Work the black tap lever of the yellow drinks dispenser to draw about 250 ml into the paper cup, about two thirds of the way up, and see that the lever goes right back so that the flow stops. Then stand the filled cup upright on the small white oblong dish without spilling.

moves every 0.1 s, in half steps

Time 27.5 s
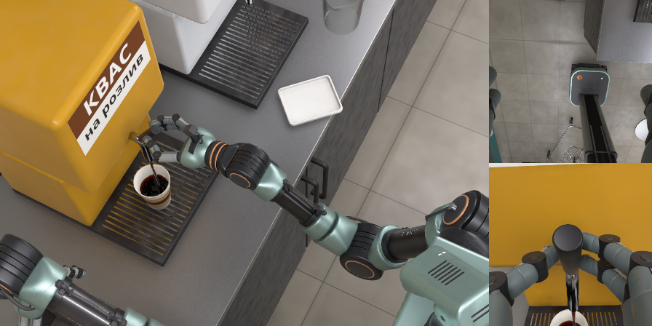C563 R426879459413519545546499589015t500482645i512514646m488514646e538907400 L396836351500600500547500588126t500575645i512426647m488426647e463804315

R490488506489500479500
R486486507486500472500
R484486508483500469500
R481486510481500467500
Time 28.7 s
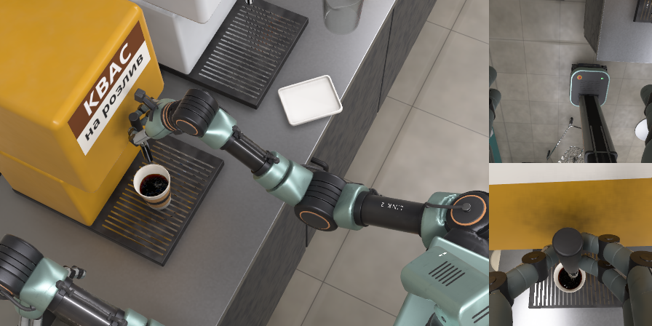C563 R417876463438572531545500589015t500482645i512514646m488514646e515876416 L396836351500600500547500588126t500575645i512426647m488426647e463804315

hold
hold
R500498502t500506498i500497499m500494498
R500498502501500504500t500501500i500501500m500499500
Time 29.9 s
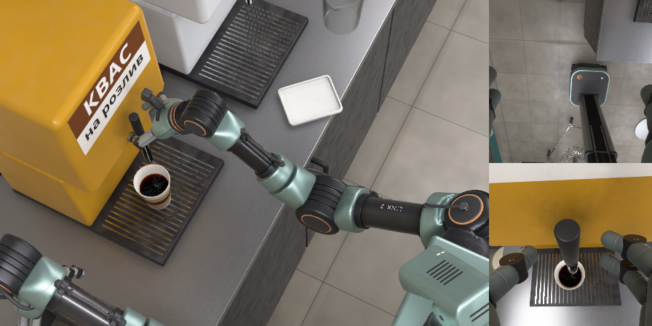C563 R422872461435569532545500589066t500457646i512540647m488540647e517880414 L395836351500600500547500588126t500575645i512426647m488426647e463803315

R554526474507498512500t500482500i500521500
R540572481507496514500m500512499
R526600488506494516500
R521606491506496516500
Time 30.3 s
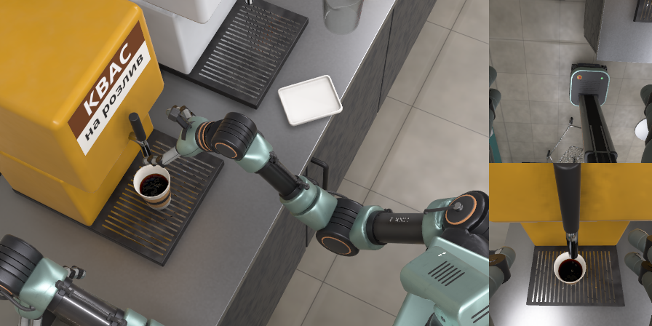C563 R430883457428561534542500591103t500439646i512560647m488560647e528897408 L396836351500600500547500588126t500575645i512426647m488426647e463804315

R519608490507496514500
R519604490507496514500
R521608489507494514500
R521604489505494515500
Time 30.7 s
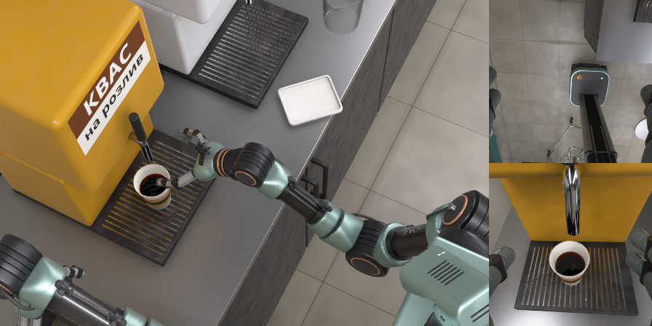C563 R434906455421551534539500592104t500439646i512560647m488560646e544911401 L396836351500600500547500588126t500575645i512426647m488426647e462804315

R521602491505496515500
R520604493507496514500
R516590492507496512500
R514576493503496511500
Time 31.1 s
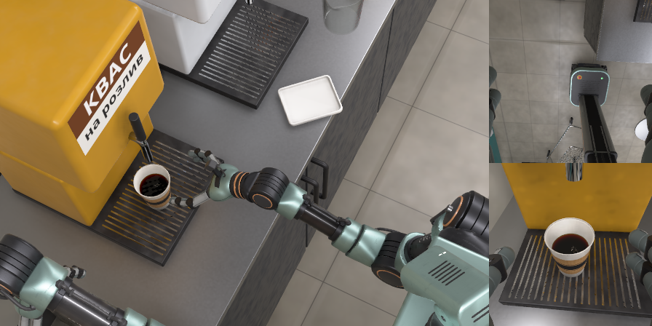C563 R437927453415542533536500593104t500439646i512560647m488560646e556917397 L396836351500600500547500588126t500575645i512426647m488426647e462804315

R510554494502498509500
R507530496
R505512497
hold
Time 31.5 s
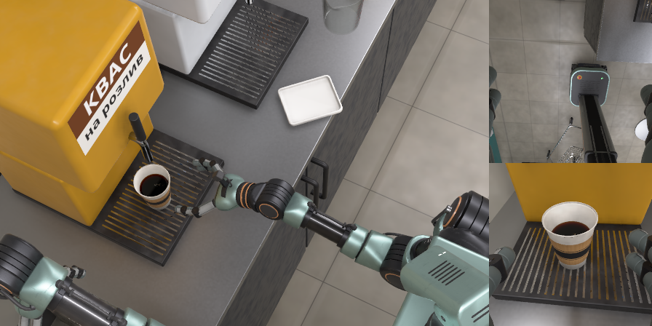C563 R439935452414538533536500593104t500439646i512560647m488560646e560918396 L396836351500600500547500588126t500575645i512426647m488426647e462804315

hold
hold
hold
hold
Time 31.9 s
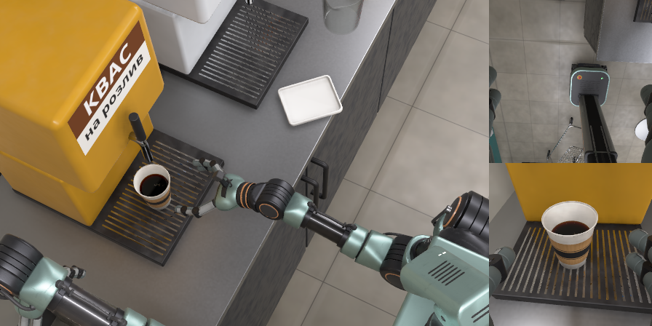C563 R439935453414539533536500593104t500439646i512560647m488560646e560918396 L396836351500600500547500588126t500575645i512426647m488426647e462804315

R500496498
hold
hold
hold
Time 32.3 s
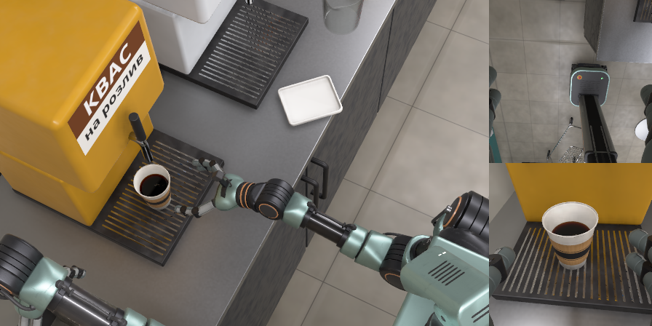C563 R439935452414538533536500593104t500439646i512560647m488560646e560918396 L396836351500600500547500588126t500575645i512426647m488426647e462804315

R491512504t500505500i500496500m500495500
R477528509
R461546515i500496500
R450554519t500500501i500499500
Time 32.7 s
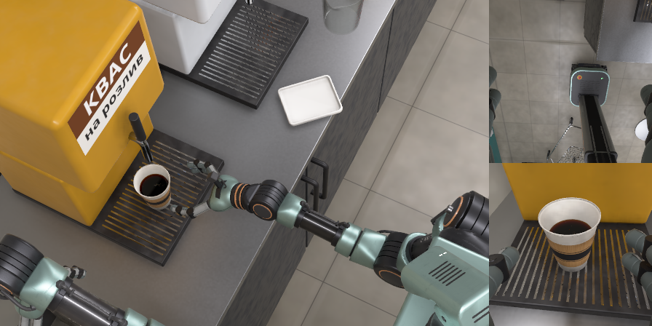C563 R434941454414538533536500593096t500443646i512557647m488556646e555916398 L396836351500600500547500588126t500575645i512426647m488426647e462804315

R448548520t500504501i500496501m500495501
R448536520t500498500i500499500m500498500
R448526518t500504500i500495500m500495501
R451518517t500499499i500500499m500502500
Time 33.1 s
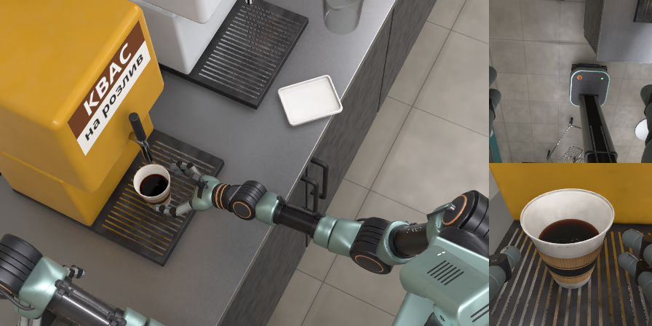C563 R422950459414538533536500593092t500444646i512554647m488553647e542909404 L395836351500600500547500588126t500575645i512426647m488426647e462804315

R459510515m500502500
R469506511
R485502505i500501500
hold
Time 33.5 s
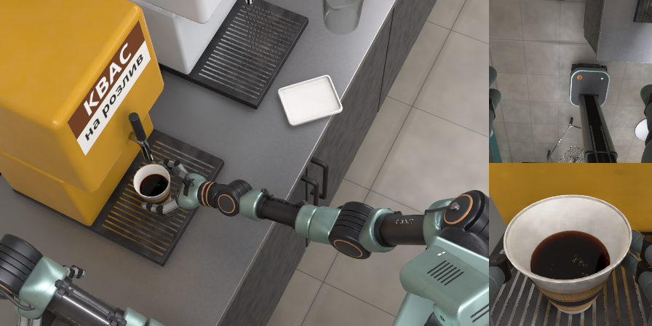C563 R415952462414538533536500593093t500444646i512555646m488554647e532901409 L395836351500600500547500588126t500575645i512426647m488426647e463804315

hold
hold
R504494499
Rt500505500i500496500m500497500
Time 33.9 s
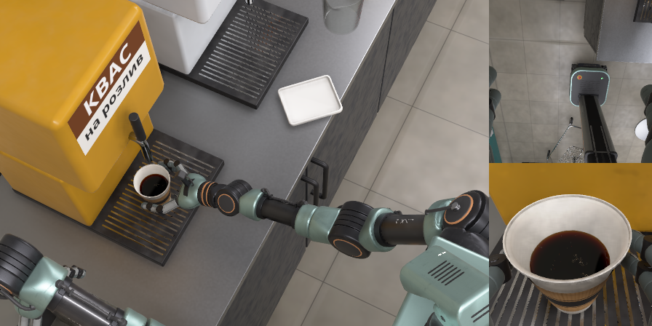C563 R415952462414538533536500593094t500444646i512555647m488555647e532901409 L396836351500600500547500588126t500575645i512426647m488426647e463804315

Rt500513500i500488500m500489500
Ri500488500m500489500
Ri500495500m500490500
Rt500493500i500499500m500495500
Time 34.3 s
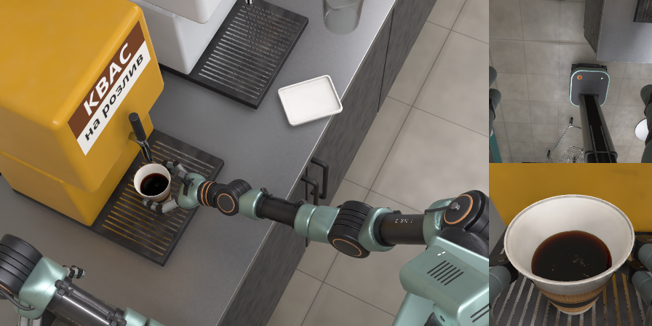C563 R415952462414539533536500593076t500453646i512547647m488545647e532901410 L395836351500600500547500588126t500575645i512426647m488426647e463804315

Rt500496500i500498500m500499500
Rt500502500i500494500m500497500
Rt500509500i500491500m500493500
Rt500509500m500493499
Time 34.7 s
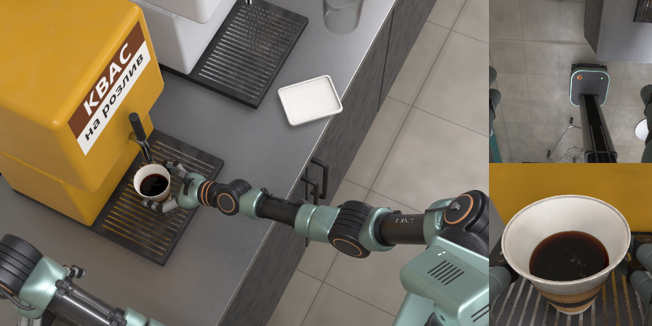C563 R415952462414539533536500593075t500451646i512545647m488543647e532901410 L396836351500600500547500588126t500575645i512426647m488426647e463804315

Rt500512499i500488499m500490499
Rm500490499
R503484495502498500500t500512499i500489499m500490499
R503474497
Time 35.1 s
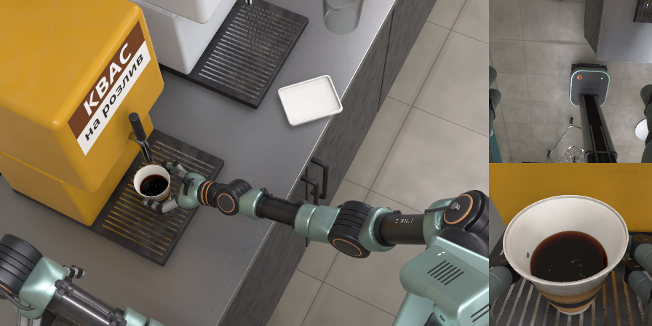C563 R415952462414539532535500594071t500453645i512542646m488540647e533901409 L395836351500600500547500588126t500575645i512426647m488426647e463804315

R504468499
R507474498
R505482497
R503490497500502502500
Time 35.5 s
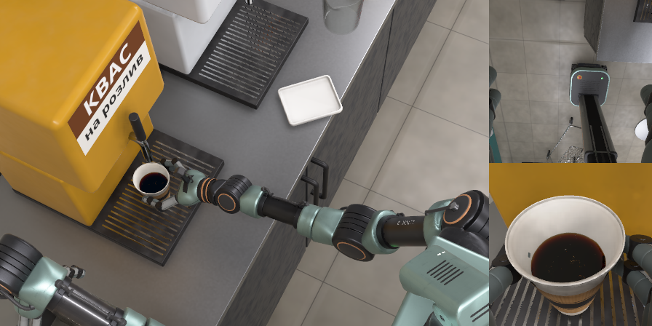C563 R415948462413538532535500594068t500454645i512540646m488539646e535903408 L396836351500600500547500588126t500575645i512426647m488426647e463804315

hold
hold
R515494506500502500500t500508500i500494500m500495500
R529492515500504500500t500506500m500496500
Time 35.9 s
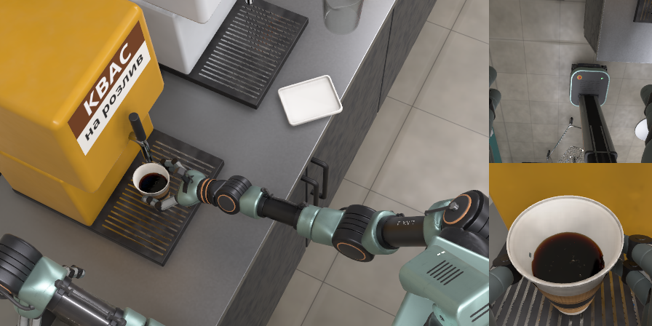C563 R415948462414538533536500593067t500455645i512540646m488538646e535903408 L395836351500600500547500588126t500575645i512426647m488426647e463804315

R545492527500506500500t500505500i500495500
R553492535500510500500i500496500m500497500
R564494542500512500500t500507500i500493500m500494500
R573494548500512500500
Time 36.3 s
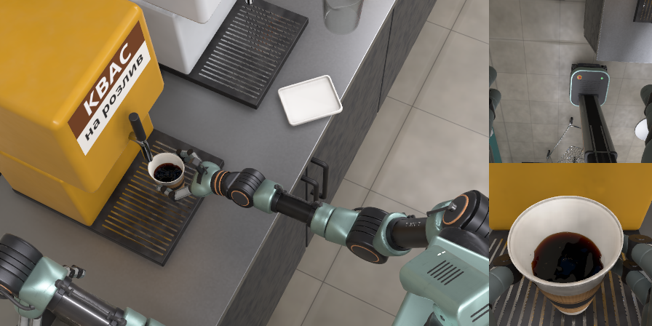C563 R426947469416538538542500591067t500455645i512540647m488538647e544909409 L396836351500600500547500588126t500575645i512426647m488426647e463804315

R576494551500514500500m500494499
R576492551501514502500
R578494552501514502500t500506500i500495499m500496499
R576494551500514500500t500505500
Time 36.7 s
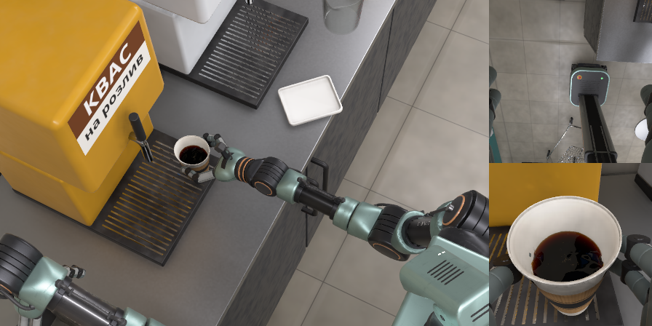C563 R442947481420538546550500587066t500454646i512539647m488537647e556913412 L396836351500600500547500588126t500575645i512426647m488426647e463804315

R574494551500514500500
R574494551500514500500i500496500m500497500
R576494551500514500500
R576494551502514500500m500496500
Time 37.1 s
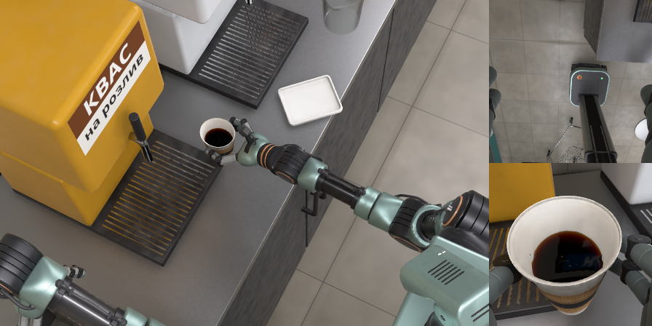C563 R457946492425538554558500581067t500454646i512539647m488537647e567915417 L396836351500600500547500588126t500575645i512426647m488426647e462804315

R576494551502514500500t500506500i500495500
R578496552500516500500i500494499
R576494551500516500500
R574496551500514500500
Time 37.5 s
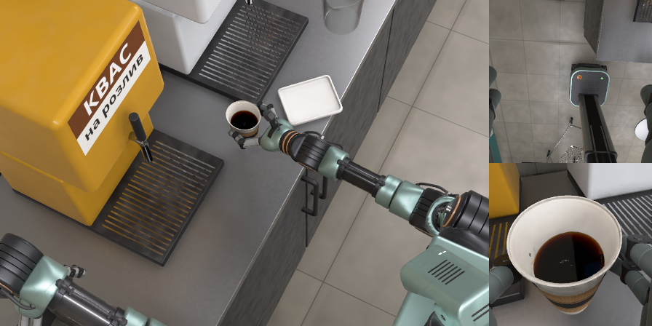C563 R473946503431538561567500575066t500454646i512539647m488537647e579913422 L396836351500600500547500588126t500575645i512426647m488426647e462804315

R576494553502514500500i500495500
R574496551502514500500
R575496549500514500500
R575496549500514500500
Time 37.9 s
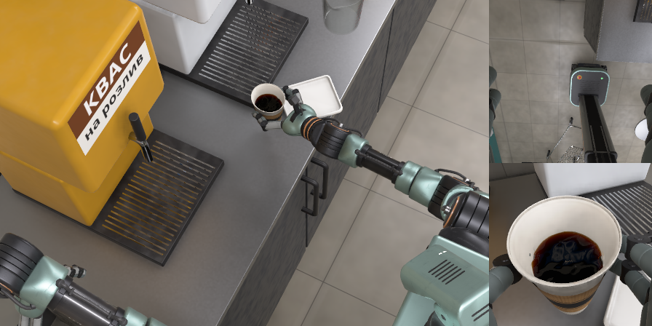C563 R489946515437538568574500568066t500454646i512539647m488537647e589910428 L396836351500600500547500588126t500575645i512426647m488426647e462804315

R574496551500514500500
R573496548500514500500
R567496545502514500500
R559496539502512500500
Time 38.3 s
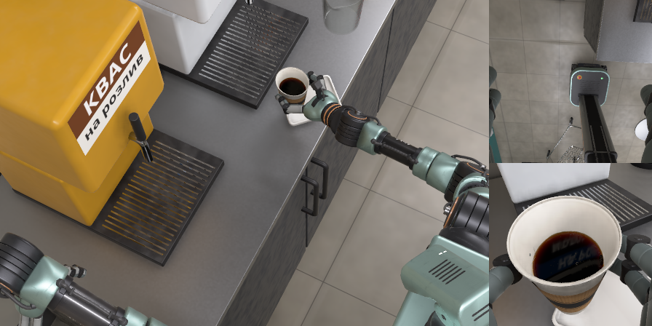C563 R504946526444538574580500560066t500454646i512539647m488537647e597905433 L396836351500600500547500588126t500575645i512426647m488426647e462804315

R548500530500510500500
R540508524500508500500
R529522515500506500500
R520530511
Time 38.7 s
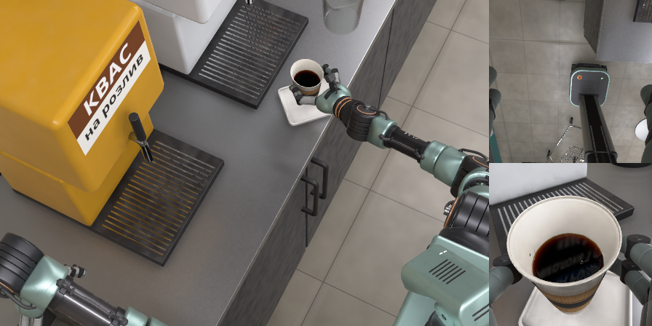C563 R512948532448538577583500556066t500454646i512539647m488537647e599903435 L396836351500600500547500588126t500575645i512426647m488426647e462804315

R512528503
R504520499
R501508496
R501500496
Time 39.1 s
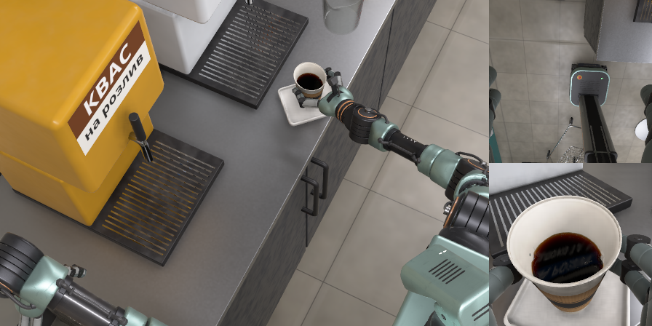C563 R513954533449538577583500555066t500454646i512539647m488537647e596904434 L396836351500600500547500588126t500575645i512426647m488426647e462804315

hold
hold
hold
hold
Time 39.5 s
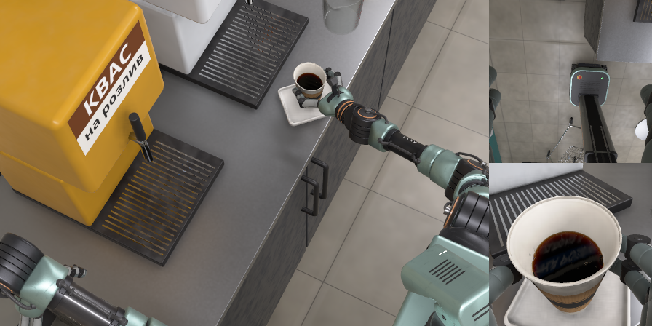C563 R513954533449538577583500555066t500454646i512539647m488537647e596904434 L396836351500600500547500588126t500575645i512426647m488426647e462804315

R501496494
hold
hold
hold
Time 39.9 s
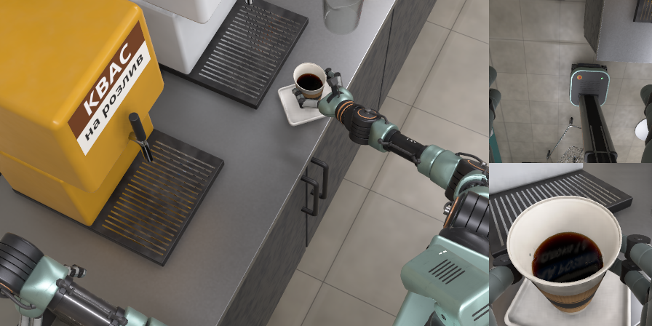C563 R513954533449538577583500555066t500454646i512539647m488537647e596904434 L396836351500600500547500588126t500575645i512426647m488426647e462804315

R501502494
R501510494
R501512496
R501510496
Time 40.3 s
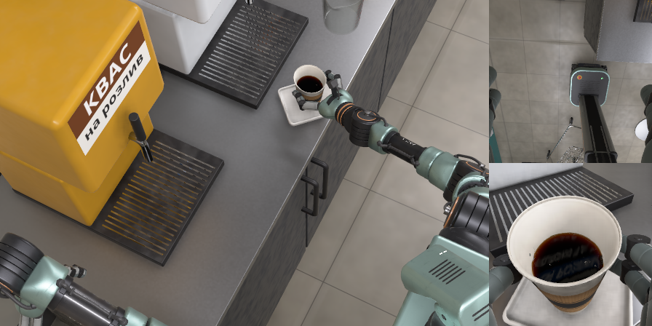C563 R513956532449538577583500555066t500454646i512539647m488537647e595905433 L396836351500600500547500588126t500575645i512426647m488426647e462804315

hold
hold
hold
R503498497t500503500i500498500m500498500
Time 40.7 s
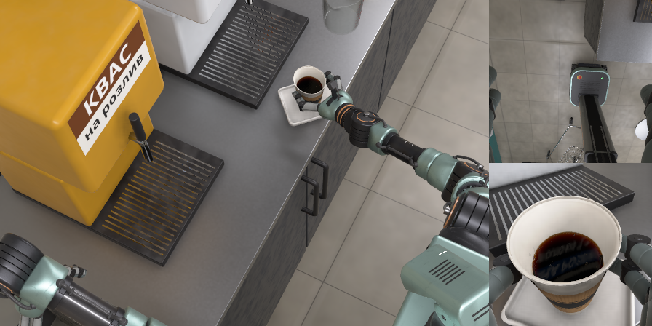C563 R513957532449538577583500555066t500454646i512539647m488537647e594905433 L396836351500600500547500588126t500575645i512426647m488426647e462804315

R503498497499502498500t500501500i500499500m500500501
Rt500498500i500502500m500502500
Rt500497500i500503500m500503500
Rt500496500i500504500m500504499
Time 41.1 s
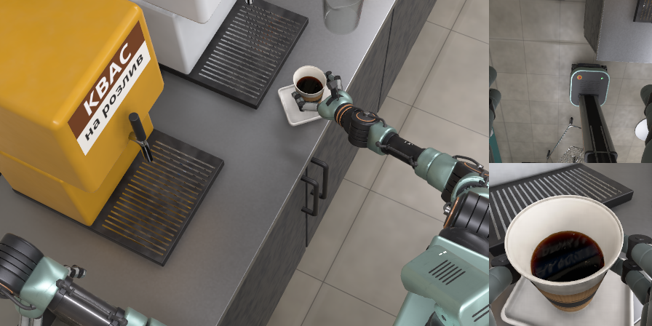C563 R513957532450539577584500555071t500452646i512541647m488539647e594905433 L396836351500600500547500588126t500575645i512426647m488426647e462804315

Rt500492500i500510500m500512500
R500496498t500485500i500517500m500519500
Rt500482500i500521500m500522500
Rt500488499m500516499
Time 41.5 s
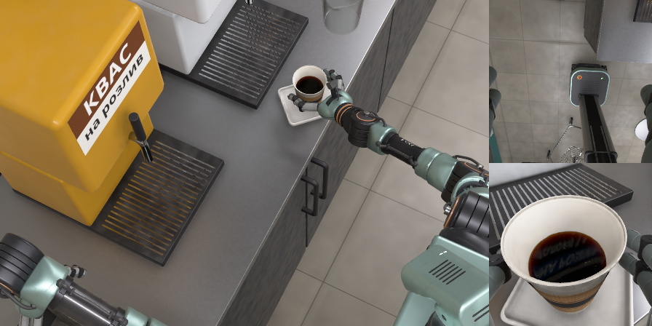C563 R513957532450539577584500555102t500438646i512557647m488557648e594905433 L396836351500600500547500588126t500575645i512426647m488426647e462804315

R503498495
R509494480t500499500i500503499
R520488462t500501500
R531482442497500497500
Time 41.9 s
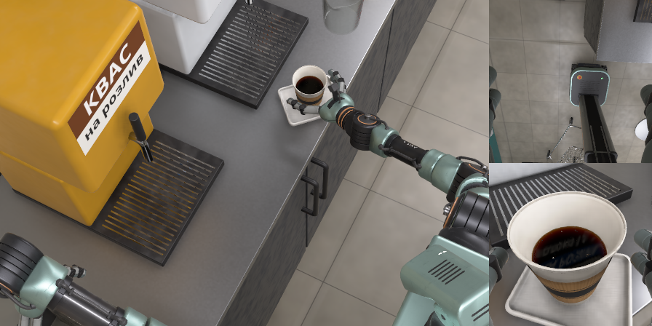C563 R515957529450539577584500555115t500433645i512565647m488565647e599905432 L396836351500600500547500588126t500575645i512426647m488426647e462804315

R536476426493500496500
R534468418491498496500
R530458417491498494500
R524452419491500494500
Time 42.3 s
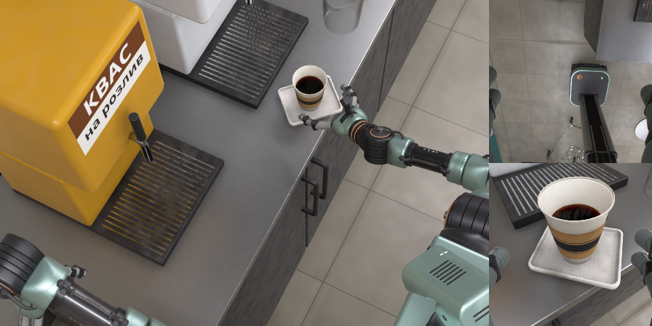C563 R522950513451546574583500555114t500434645i512565646m488565647e616898432 L396836351500600500547500588126t500575645i512426647m488426647e462804315

R517452430493500496500
R510462449495500497500
R506474466497500497500
R504486484
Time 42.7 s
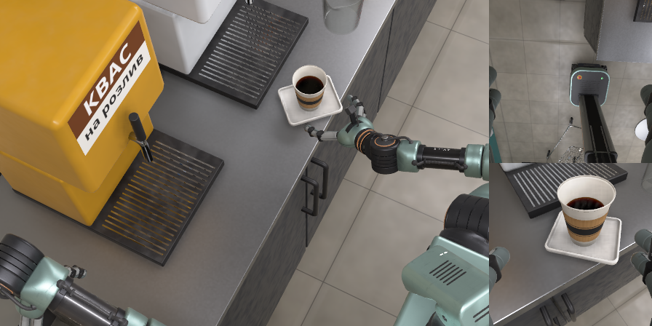C563 R525943502453550572584500555114t500434645i512565646m488565647e624889435 L396836351500600500547500588126t500575645i512426647m488426647e462804315

hold
hold
hold
hold
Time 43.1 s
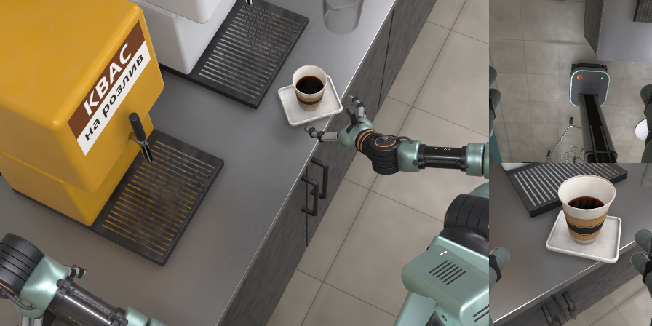C563 R525943502453550572584500555114t500434645i512565646m488565647e624888436 L396836351500600500547500588126t500575645i512426647m488426647e462804315

hold
R502496499
hold
hold
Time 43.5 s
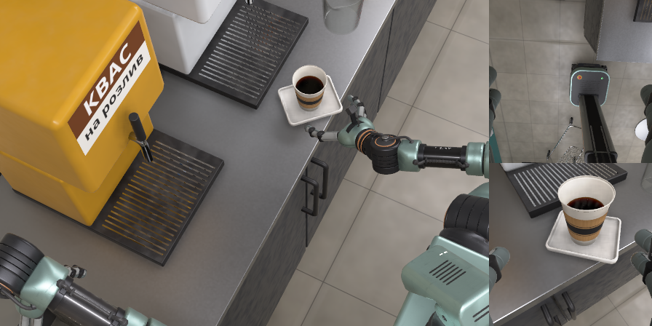C563 R525943502453550572584500555114t500434645i512565646m488565647e624887436 L396836351500600500547500588126t500575645i512426647m488426647e462804315

hold
hold
hold
hold
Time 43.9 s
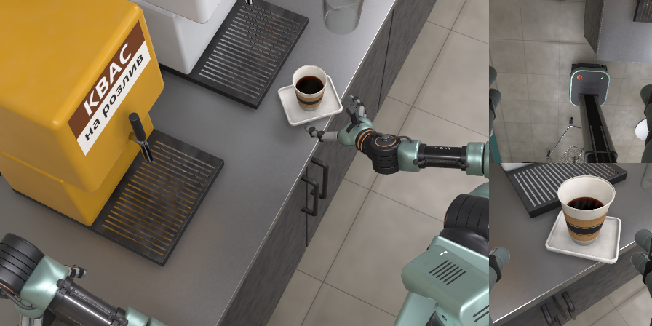C563 R525943502453550572584500555114t500434645i512565646m488565647e624887436 L396836351500600500547500588126t500575645i512426647m488426647e462804315

hold
hold
hold
hold
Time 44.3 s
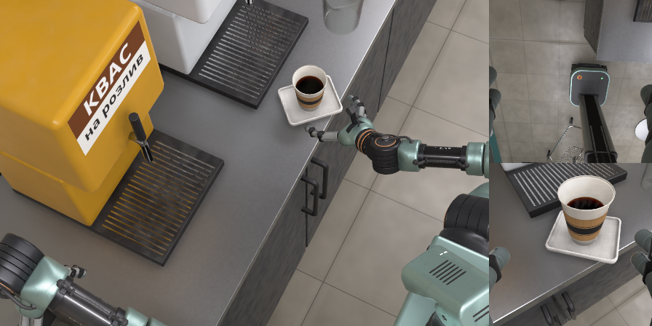C563 R525943502453550572584500555114t500434645i512565646m488565647e624888436 L396836351500600500547500588126t500575645i512426647m488426647e462804315

hold
hold
hold
hold
